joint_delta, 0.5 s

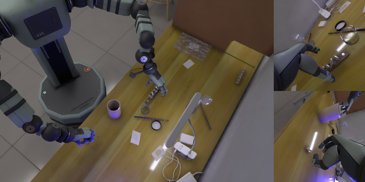R joints 111 13 15 73 -22 -23 -91, 621 -113 30, 34 -3 -94, 7 100 0, 12, tips 14 22 90, 14 57 91, 5 37 62, -9 34 55. L joints 75 47 112 86 73 39 -46, 600 291 60, 1 -1 -100, -95 -30 -1, 81, tips 13 9 104, 20 -88 104, 5 -90 105, -8 -34 55. Torso joints 611. Camera 942 -115 985, -37 31 -88, 60 80 3

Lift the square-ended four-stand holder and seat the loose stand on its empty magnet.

R488497500505508526507501t501500500i500500500m500500500r500500500 L484503488509472511498467t500479501i500522501m500518500r500500500
